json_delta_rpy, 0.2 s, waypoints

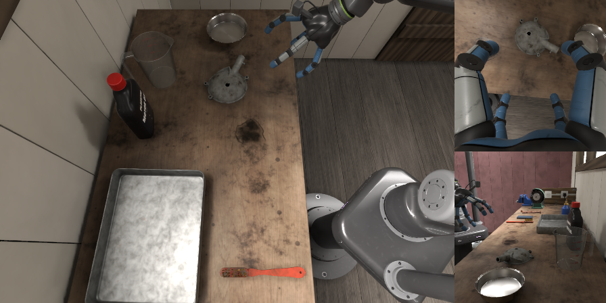R 555 -22 173, 45 40 -80, 24 -92 -32, 131, tips 0 -74 147, 74 0 147, 0 74 147, -74 0 147. Camera 290 433 696, 29 -24 -93, -68 -73 -2

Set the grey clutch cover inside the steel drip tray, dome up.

{"arm": {"position": {"x": 17.0, "y": -4.5, "z": -5.4}, "rotation": {"roll": 1.8, "pitch": -0.1, "yaw": 2.0}, "grip": 0.78, "thumb": {"thumb_x": 0.0, "thumb_y": 5.5, "thumb_z": 0.0}, "index": {"index_x": -11.0, "index_y": 0.0, "index_z": 0.0}, "middle": {"middle_x": 0.0, "middle_y": -11.0, "middle_z": 0.0}, "ring": {"ring_x": 11.1, "ring_y": 0.0, "ring_z": 0.0}}}
